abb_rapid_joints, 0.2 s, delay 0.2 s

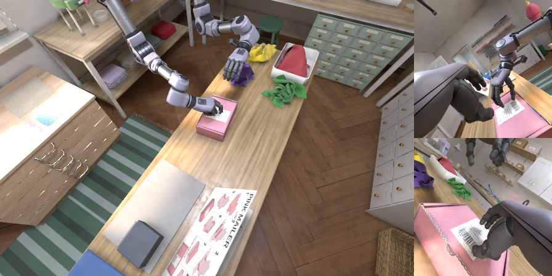R joints 20 -7 78 43 -64 -61, 594 -66 898, 22 31 -93, 55 75 38, 50, tips 15 15 124, 23 80 125, 5 79 125, -11 40 66, -27 37 59. L joints 18 -1 100 62 -79 -56, 553 61 1029, 23 -52 -82, -33 75 -57, 51, tips 15 -14 124, 23 -79 125, 5 -80 125, -14 -80 122, -35 -80 109. Torso joints 558. Base. Camera 1047 -452 1669, -40 30 -87, 62 78 -2
T_ROB_R: MoveAbsJ [20.5,-6.7,77.8,43.1,-63.8,-60.9], vmax, fine, tool0;
T_ROB_R: g_MoveTo 49.7;
T_ROB_R: Set_thumb [15.5,14.6,124.0];
T_ROB_R: Set_index [23.5,79.6,125.1];
T_ROB_R: Set_middle [5.0,78.9,125.4];
T_ROB_R: Set_ring [-11.3,39.7,66.1];
T_ROB_R: Set_little [-27.0,37.3,59.1];
T_ROB_L: MoveAbsJ [17.8,-0.8,99.9,61.7,-78.8,-55.9], vmax, fine, tool0;
T_ROB_L: g_MoveTo 50.5;
T_ROB_L: Set_thumb [14.5,-13.7,123.8];
T_ROB_L: Set_index [23.4,-78.8,125.0];
T_ROB_L: Set_middle [5.0,-79.6,125.3];
T_ROB_L: Set_ring [-13.7,-79.7,121.6];
T_ROB_L: Set_little [-35.0,-80.0,109.2];
Set_torso [558.0];
Set_base [0.0,0.0,0.0];

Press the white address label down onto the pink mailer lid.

T_ROB_R: MoveAbsJ [20.4,-6.6,76.9,43.4,-63.1,-61.6], vmax, fine, tool0;
T_ROB_R: g_MoveTo 50.5;
T_ROB_R: Set_thumb [14.3,14.3,124.9];
T_ROB_R: Set_index [23.6,80.1,125.8];
T_ROB_R: Set_middle [5.0,78.8,124.8];
T_ROB_R: Set_ring [-11.5,39.7,66.2];
T_ROB_R: Set_little [-27.3,37.3,58.8];
T_ROB_L: MoveAbsJ [17.7,-0.7,100.0,61.8,-78.8,-55.9], vmax, fine, tool0;
T_ROB_L: g_MoveTo 51.0;
T_ROB_L: Set_thumb [14.6,-13.7,123.8];
T_ROB_L: Set_index [23.5,-78.8,125.0];
T_ROB_L: Set_middle [5.0,-79.7,125.2];
T_ROB_L: Set_ring [-14.2,-80.0,121.3];
T_ROB_L: Set_little [-34.7,-80.1,109.2];
Set_base [0.1,0.0,0.0];
